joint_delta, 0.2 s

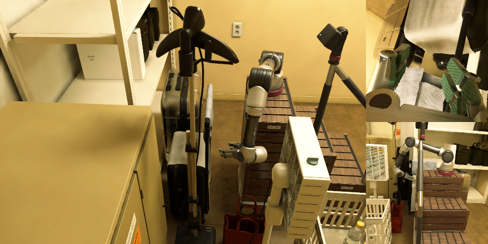R joints -75 69 87 130 -74 -21, 502 309 688, 59 -63 -50, 72 69 -1, 66. Camera 553 1667 1955, 11 -78 -62, -99 -11 -4

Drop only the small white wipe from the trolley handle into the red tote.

R510498511490508503473
